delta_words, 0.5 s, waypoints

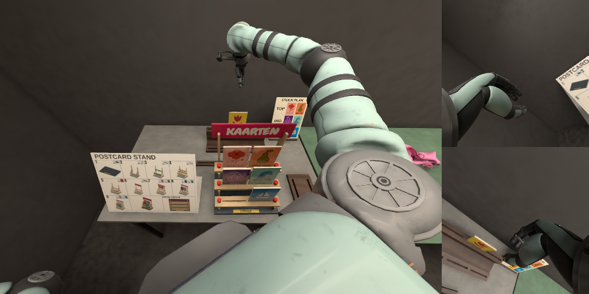R 91 337 655, 11 97 -20, 22 17 96, 24, tips 12 21 105, 17 57 105, 4 57 106. L -570 298 64, -12 86 49, 21 50 -84, 20, tips 12 -23 105, 20 -56 106, 5 -56 106. Base. Head -30 50. Camera 739, 0 77 64, 100 0 0

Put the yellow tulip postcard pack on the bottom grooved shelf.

R right 10 down 163 away 28 tipaway 11 ccw 11 tipleft 8 close 1t501501500i502500500m501499500 L right 0 close 1t500500500i500499500 B500500500
